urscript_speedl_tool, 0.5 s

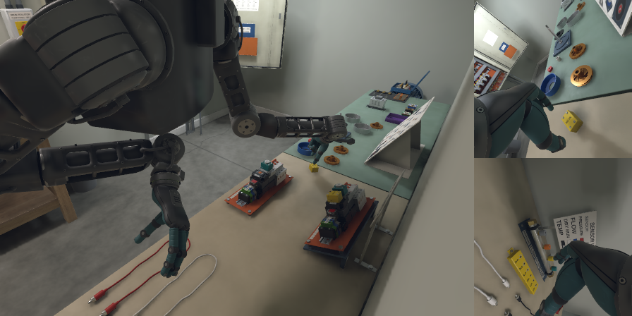R -163 473 392, -47 72 -51, 76 4 -64, 96, tips 15 -12 123, 21 106 124, 4 106 125, -13 107 122. L 353 616 1043, -26 97 1, -10 -1 -99, 38, tips 15 -10 124, 15 -83 126, 6 -43 74, -10 -40 66. Base. Camera 687, 1 51 86, 100 -2 0

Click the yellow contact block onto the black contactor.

speedl(in_tool([0.000, 0.000, 0.000, 0.00, 0.00, 0.00]), a=5) # right
rq_move(0) # right
set_thumb([0.000, 0.000, 0.000]) # right
set_index([0.000, 0.000, 0.000]) # right
set_middle([0.000, 0.000, 0.000]) # right
set_ring([0.000, 0.000, 0.000]) # right
speedl(in_tool([0.023, -0.014, 0.018, -0.11, 0.00, -0.41]), a=5) # left
rq_move(153) # left
set_thumb([0.000, 0.000, 0.000]) # left
set_index([0.000, 0.000, 0.000]) # left
set_middle([0.000, 0.000, 0.000]) # left
set_ring([0.000, 0.000, 0.000]) # left
set_base([0.000, 0.000, 0.000])
